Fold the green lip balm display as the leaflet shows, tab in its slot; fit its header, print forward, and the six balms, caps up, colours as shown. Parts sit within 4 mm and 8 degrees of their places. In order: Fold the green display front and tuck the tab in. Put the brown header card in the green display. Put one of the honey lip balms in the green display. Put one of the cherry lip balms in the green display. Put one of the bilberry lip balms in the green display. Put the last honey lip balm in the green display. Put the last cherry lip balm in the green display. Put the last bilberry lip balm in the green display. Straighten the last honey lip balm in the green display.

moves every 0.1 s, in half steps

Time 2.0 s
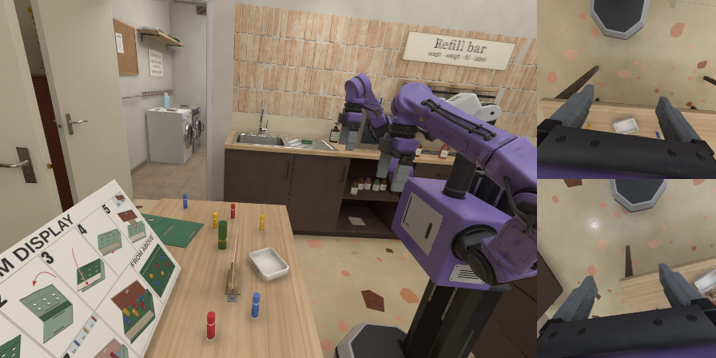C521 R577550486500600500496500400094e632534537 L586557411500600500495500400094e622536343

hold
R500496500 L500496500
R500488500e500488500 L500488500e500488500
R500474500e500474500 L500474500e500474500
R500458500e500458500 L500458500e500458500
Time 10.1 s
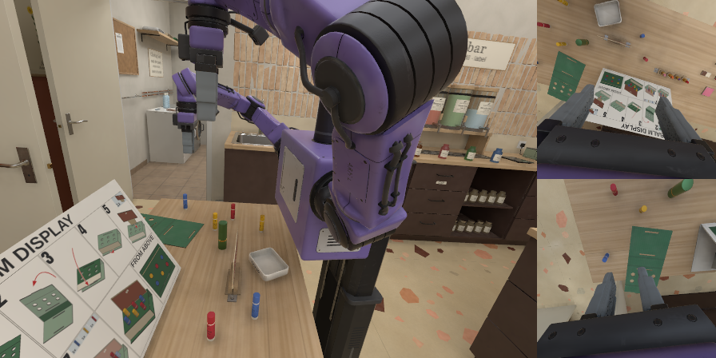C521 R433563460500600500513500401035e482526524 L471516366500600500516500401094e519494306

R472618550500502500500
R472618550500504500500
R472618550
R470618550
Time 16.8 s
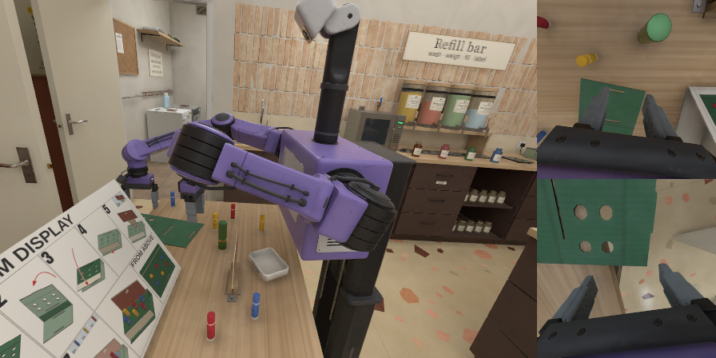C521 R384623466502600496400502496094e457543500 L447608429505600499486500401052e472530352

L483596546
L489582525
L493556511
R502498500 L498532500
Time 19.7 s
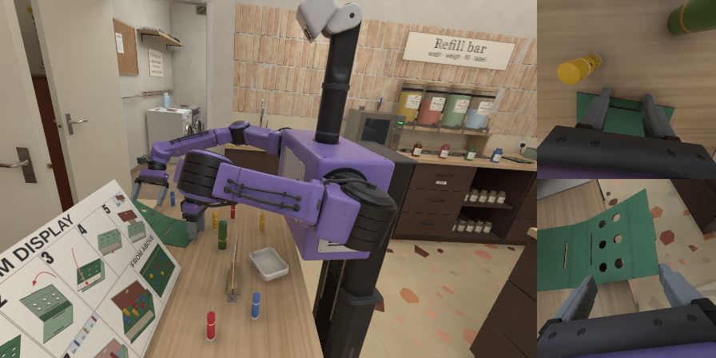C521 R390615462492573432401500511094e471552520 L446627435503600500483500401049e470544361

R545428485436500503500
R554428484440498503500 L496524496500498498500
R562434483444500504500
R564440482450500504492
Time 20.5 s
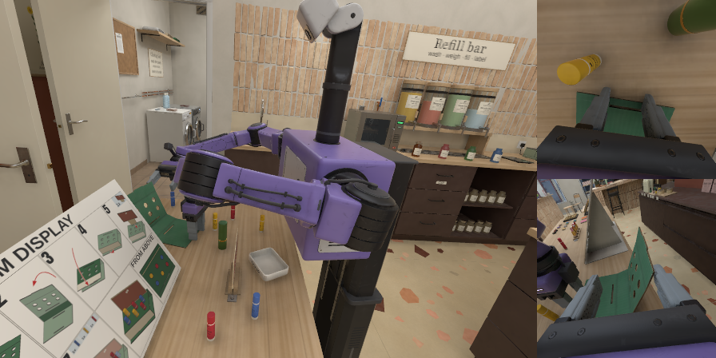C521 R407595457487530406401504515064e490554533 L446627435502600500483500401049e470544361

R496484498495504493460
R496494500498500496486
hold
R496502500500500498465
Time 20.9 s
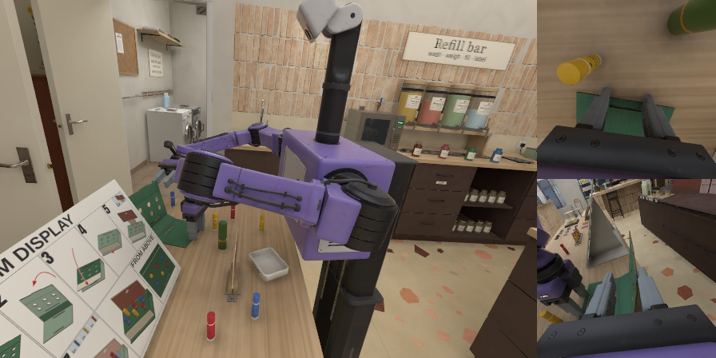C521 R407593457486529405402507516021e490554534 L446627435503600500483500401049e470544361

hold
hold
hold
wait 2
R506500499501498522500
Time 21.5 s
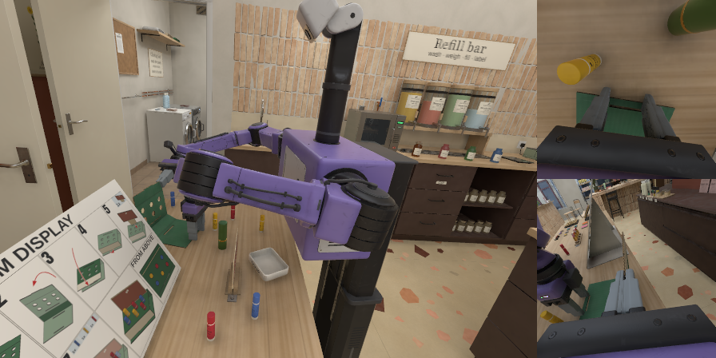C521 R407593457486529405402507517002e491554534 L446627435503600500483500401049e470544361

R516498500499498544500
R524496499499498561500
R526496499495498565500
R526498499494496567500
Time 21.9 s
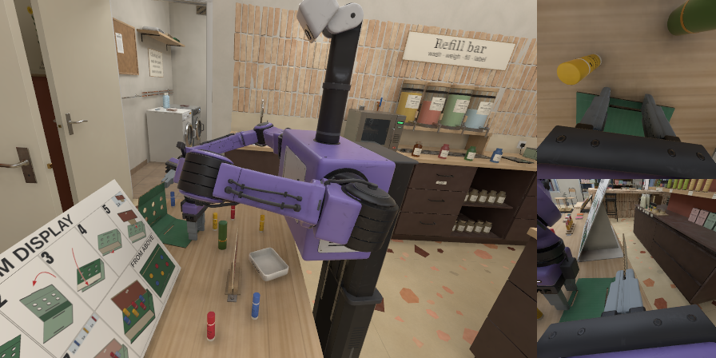C521 R412592456478524406405474515002e497554536 L446627435502600500483500401049e470544361

R526502499494494569500
R526502497496492569500
R526504497496492569500
R526504497498490569500
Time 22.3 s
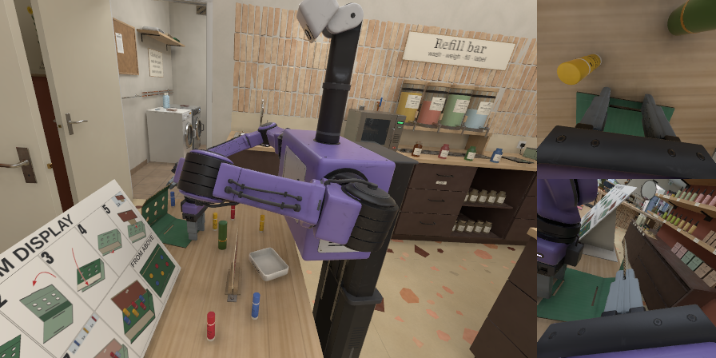C521 R417592455474514405422439513002e502554538 L446627435502600500483500401049e470544361

R524506499498488569500
R522508499500486566500
R522512499498484567500
R522512499498480567500
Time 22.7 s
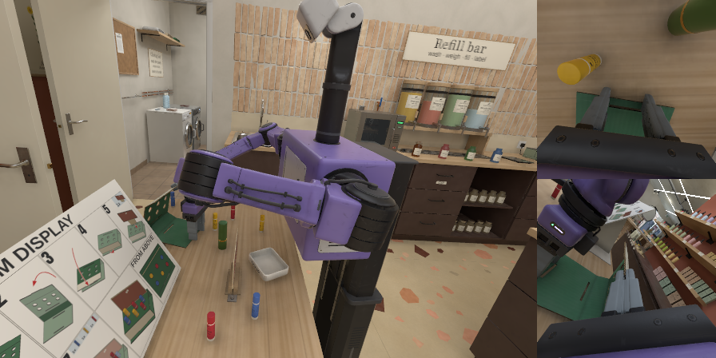C521 R421594455476505403450414508002e503554538 L446627435502600500483500401049e470544361

R522514499497476565500
R522516499499472564500
R522516499503470564500
R520518500505470564500
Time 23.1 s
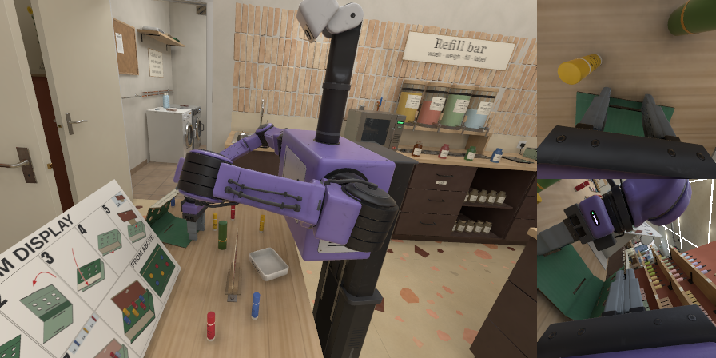C521 R426596454489500401484401502002e500555537 L446627435502600500484500401048e470544361

R518520500507470562500e470514487
R518520500509468561500e475514489
R516520500513468561500
R514520500515470561500
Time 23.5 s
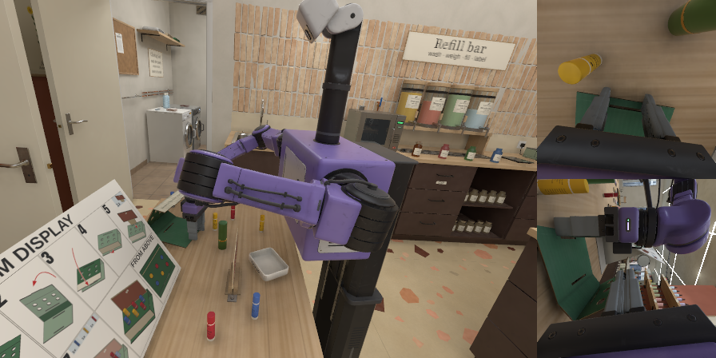C521 R429599454504505400520402496002e496557536 L446627435502600500484500401048e470544361

R512522501519470560500
R510522501521472560500
R510524501525472558500
R514526500527472557500
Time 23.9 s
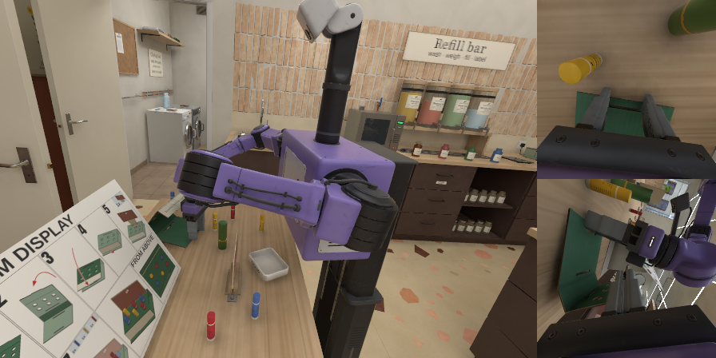C521 R432602453514519403553416491002e494557535 L446627435502600500484500401049e470544361

R516526502529474557500
R520528502533474557500
R518528502535476556500
R516530502536478554500
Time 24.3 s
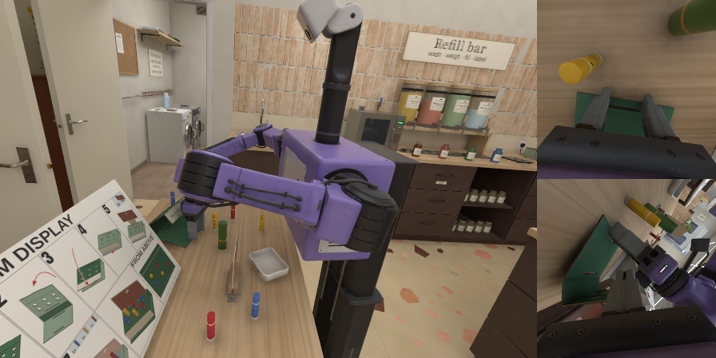C521 R436606453516541410579440487003e497555536 L446627435502600500484500401048e470544361

R514530502538482554500
R512530503540484554500
R512532503541488556500
R514540502537492556500
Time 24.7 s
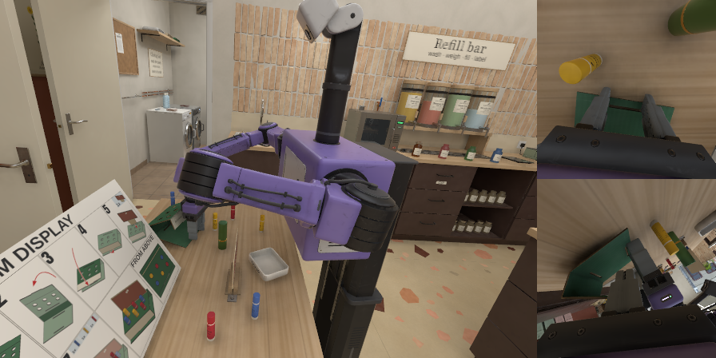C521 R438611453505563422595472483002e502553538 L446627435502600500484500401049e470544361

R524550501529494555500
R534562498521494544500
R530562497514498531500
R522548499508500515500 L498526496
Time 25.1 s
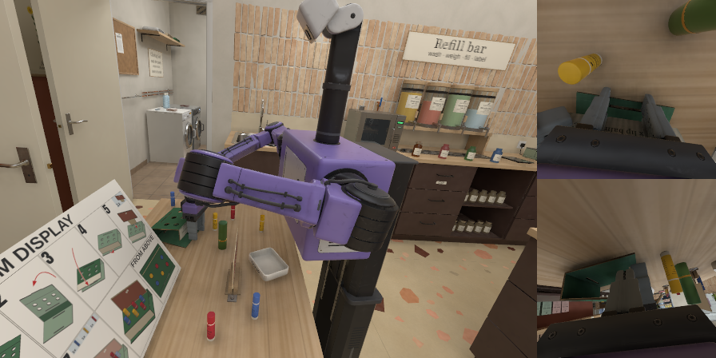C521 R443620452490570429599498484002e510552540 L446627435502600500484500401049e470544361

hold
R504510502504500502500
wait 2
R500506502
R502510502
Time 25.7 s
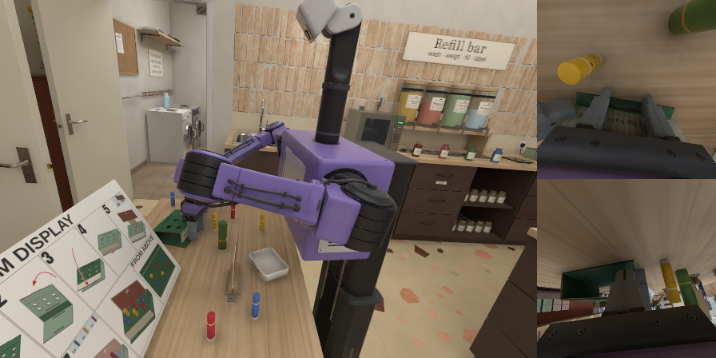C521 R444622452488570429599501484002e511552540 L446627435502600500484500401049e470544361

R502516502
R502520502
R502522502
R502520502
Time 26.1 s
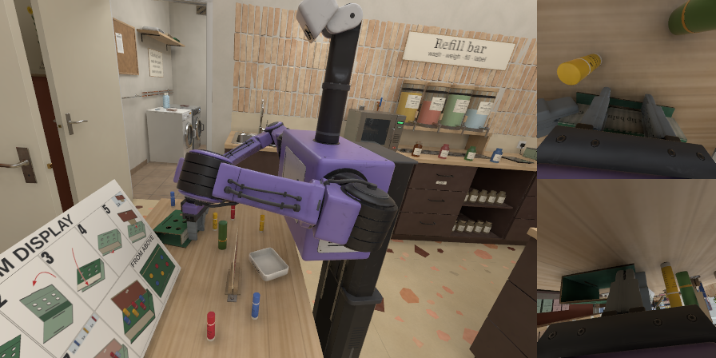C521 R444624452488570429599501484002e510553540 L446627435502600500483500401049e470544361

R502520502
hold
R502514502
hold
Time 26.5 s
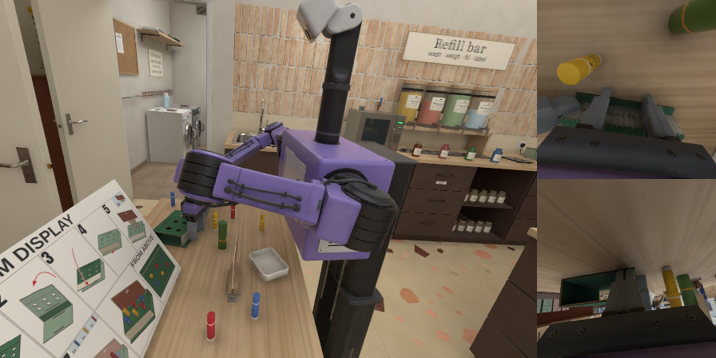C521 R444625452487570429599501484002e510553540 L446627435502600500483500401048e470544361

hold
hold
R496502500500500500500
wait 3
R496502500500500498511
hold
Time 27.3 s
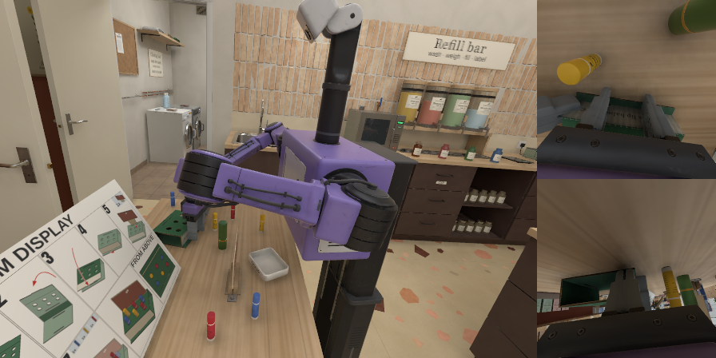C521 R444625452487570429599502484010e510553540 L446627435502600500483500401048e470544361

hold
hold
R496502502
R500500514502500498500 L498516496
R505494530502500496500 L498504496
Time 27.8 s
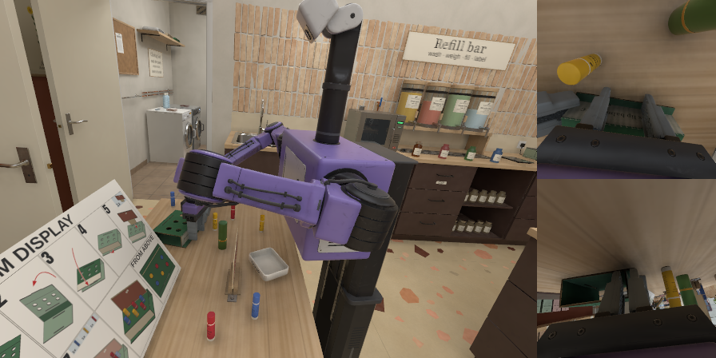C521 R444625453488570430599501484013e510553540 L446627435502600500483500401048e470544361

R506490536 L504488496
R505486530 L509470495
R504464518 L516460496
R505434507 L518456496
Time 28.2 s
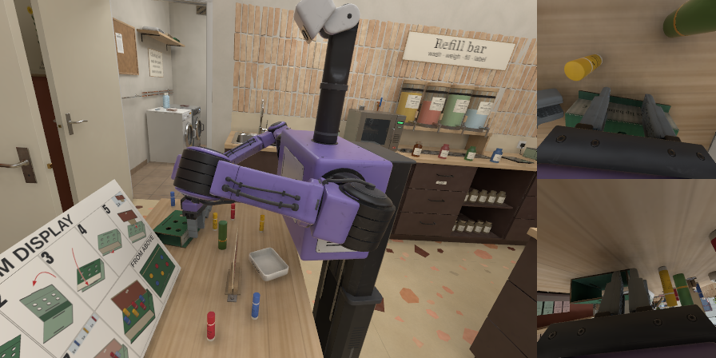C521 R445622458489570430599499484013e515552540 L446624434503600500484500401049e470541359

R502408502 L514438496
R500398500 L506408499
R500396498 L500380500
R500396500500500500521 L500368500
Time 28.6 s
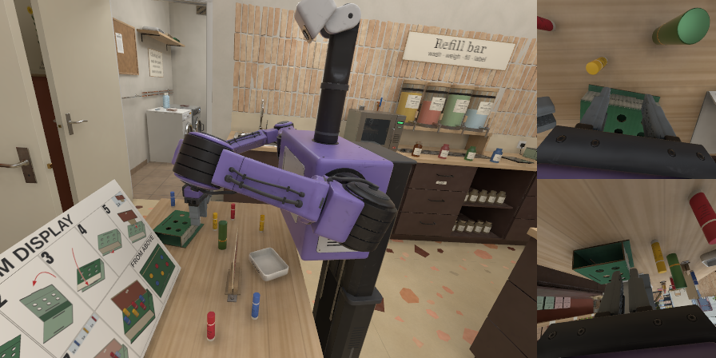C521 R445606459488571430599500483013e521550541 L448610434503600500484500401049e471533357

R502396498 L502376500
R500398500 L502394500
R500424498 L502428500
hold
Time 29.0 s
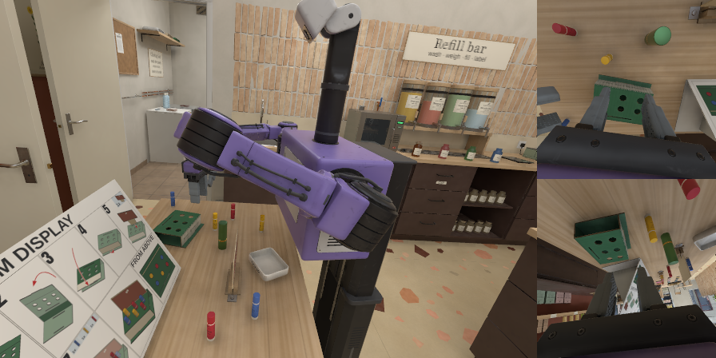C521 R445589459488571430599500483034e523550541 L448591434503600500484500401049e474524356

L498488500
hold
hold
R502500500
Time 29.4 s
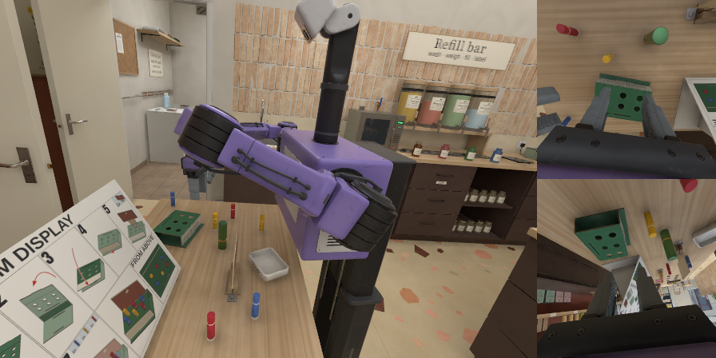C521 R445587459488570430599500483034e523550541 L448589434504600500484500401049e475523356

B497500498
B487500492
B472500482
B458501473
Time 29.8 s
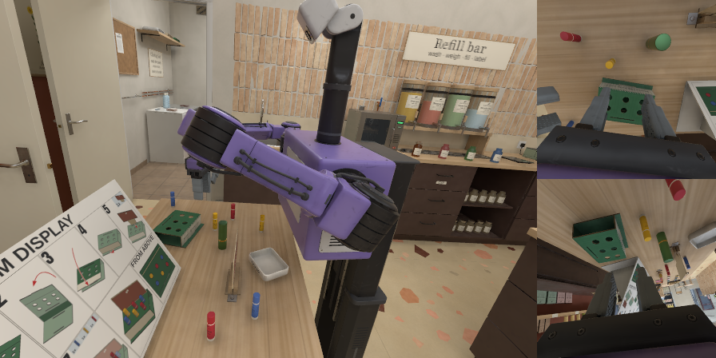C521 R450588461487571430598499481034e532550542 L452590437504600500482501402049e479523359

R515494504500500502500 B449501467
L512496503 B447502467
B452501470
B463501478
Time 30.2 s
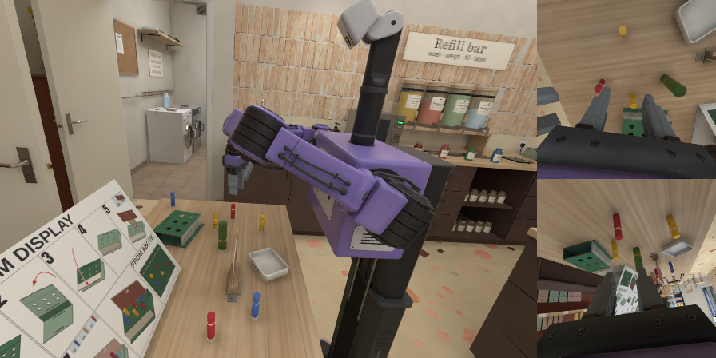C521 R480587474480570432596500472034e566550546 L480589449503600499472500404049e495523368

L490504497500500498500 B479500488
R489504495 L490504497
hold
hold
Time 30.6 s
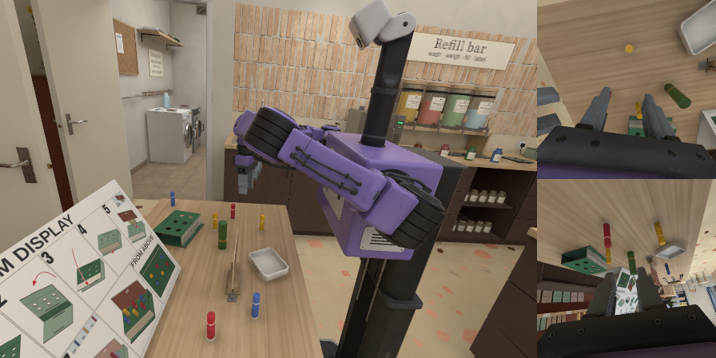C521 R485587475479571432595500470034e574550546 L485589451504600499470500405049e500523370

hold
hold
R505500457510496499500 L503498453500490502497
R500506415520490496500 L495502406500478500500
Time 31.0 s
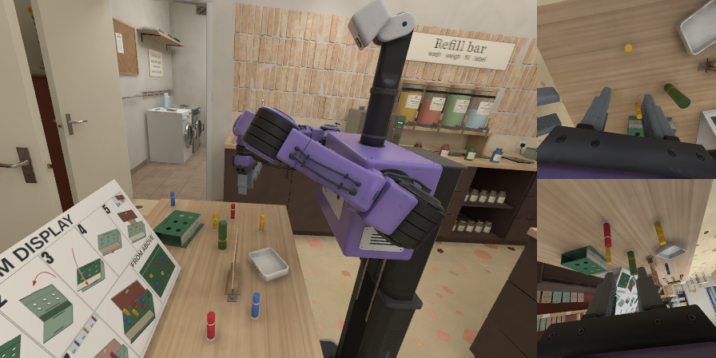C521 R486587474479571433595500470034e573550546 L485589450503600499471500404046e499523369

R496510380528486495500 L491504366500470500500
R497508367532486494500 L491504354500468500495
R501506369532486494500 L495502354500468500500
R504506375530486495500 L498502357500468500497
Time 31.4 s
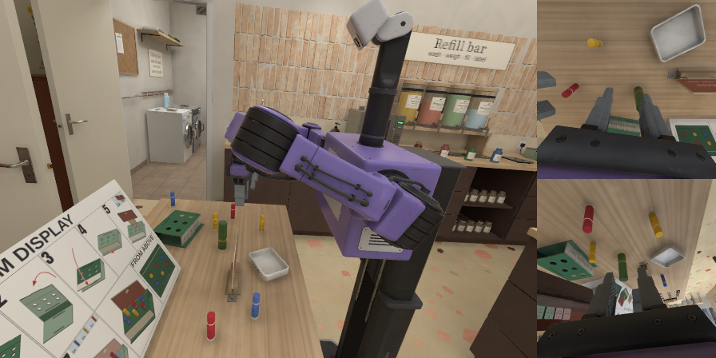C521 R485589453488583445598501479034e548550546 L483590427503600500489501401041e498521346

R502506377530486495500 L498502359498466500500
R500506375530488497500e324482410 L496502358498466500500
R497506371532488496500e332476389 L495502354498466500500
R499506371530486497500e350472372 L495502354498468500497
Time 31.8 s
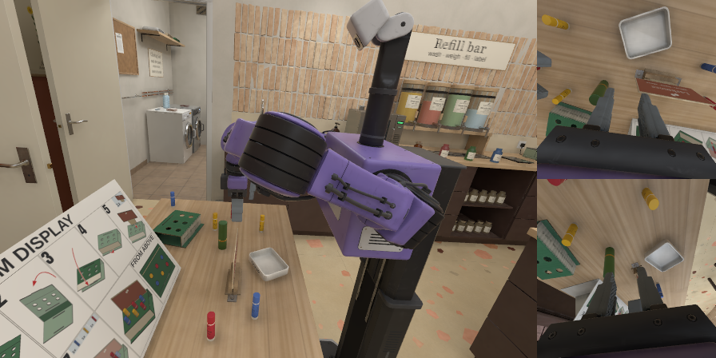C521 R485590432494591460599501486034e518547532 L482590403502600501508501400038e504521323

R501506373530486499500e368460354 L497502355498468500500
R502504375530486499500e389456344 L498502357498468500500
R502504375530486501500e410452335 L498502359498466500500
R500504375530486501500e432456329 L496504358498466500500
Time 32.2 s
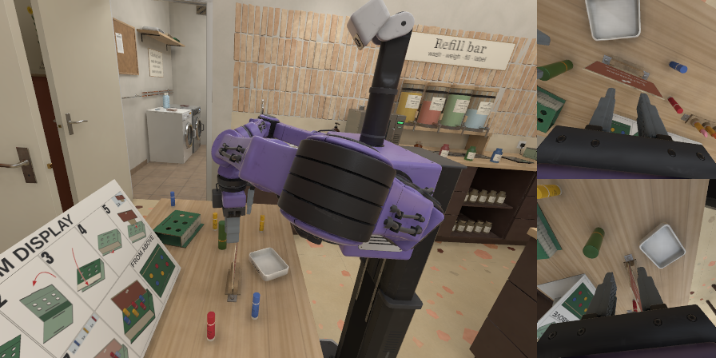C521 R485591411498597477600501495034e498540506 L482590379502600501527501404035e517523303

R499504373530486501500e451462324 L495504356498466502500
R498504377530486501500 L495502356498468502500
R499502391526488499500 L496502358498468500500
R500502413520490500500 L498502359498468500500
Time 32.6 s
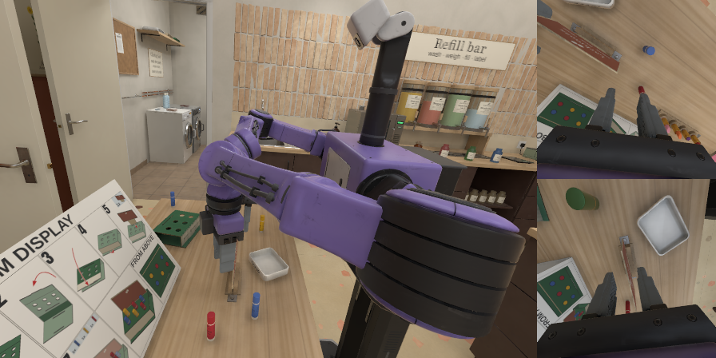C521 R484592390500600495600500503034e491534477 L481591355500600501545501410035e533529289

R500500448 L496502360498466500500
L496502362498468500500
R500500496500498500500 L496502378496472500500
L496502400496476500500
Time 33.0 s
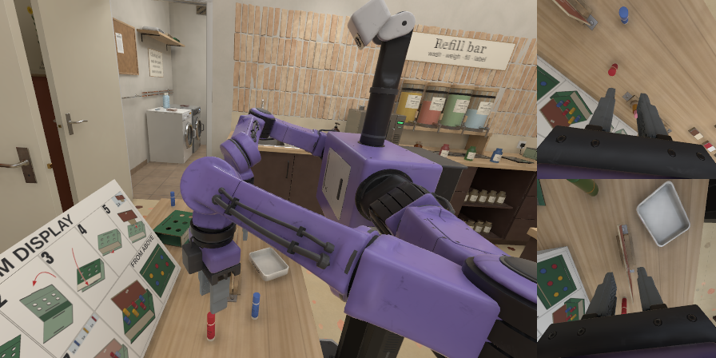C521 R484592383500600500600500506034e492532467 L480591331499600501560501420035e548539281

L499502436
hold
L499500488
hold
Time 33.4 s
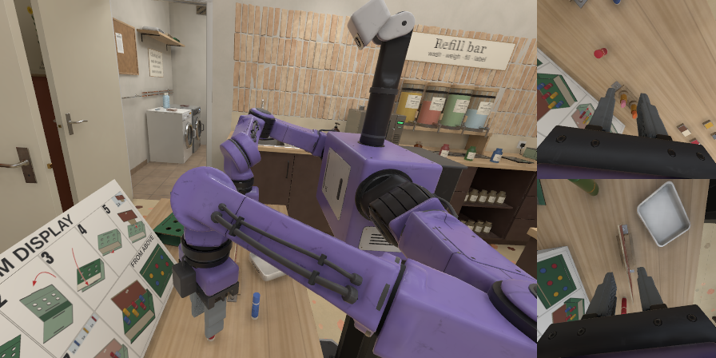C521 R484592383500600500600500506034e492532467 L480592323499600500565501424035e552542280

hold
hold
R500524498500502500500e496520498
R500546496e494532497
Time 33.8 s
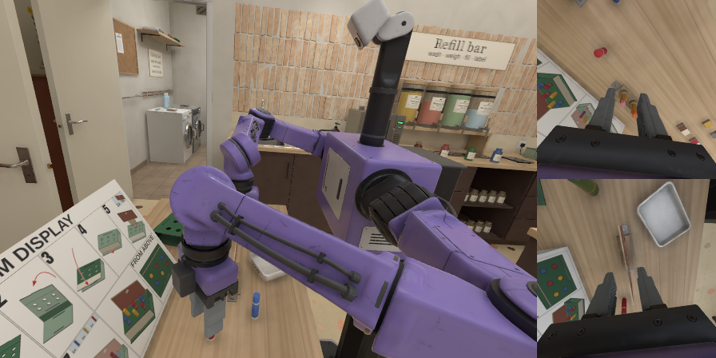C521 R484592383500600500600500506034e492533467 L480592323499600500565500424035e552542280

R502558498500502500500e493534495
R500550498500502500482e495526495
R500534500e496520500
R502518500e498512500
